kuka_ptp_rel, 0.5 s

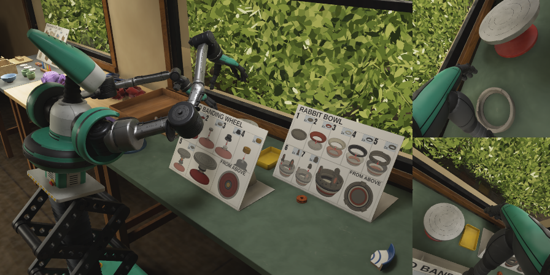R joints 121 55 -71 89 -104 96 -143, 581 -290 1153, 1 0 -100, 99 -12 1, 96, tips 15 -22 117, 21 117 119, 4 116 119, -13 117 115, -29 114 95. L joints 96 18 -76 61 82 -61 -6, 679 1 905, 0 1 -100, -68 73 1, 96, tips 15 27 115, 21 -120 115, 3 -120 117, -13 -121 113, -28 -117 92. Torso joints 177. Base. Camera -496 -1410 1713, 58 68 -45, 74 -67 -6

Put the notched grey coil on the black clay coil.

R: PTP_REL {A1 -0.01, A2 -0.06, A3 -0.02, A4 -0.07, A5 -0.02, A6 -0.02, A7 -0.01}
L: PTP_REL {A1 -0.96, A2 -0.21, A3 -0.07, A4 -0.94, A5 -0.08, A6 0.84, A7 -1.22}
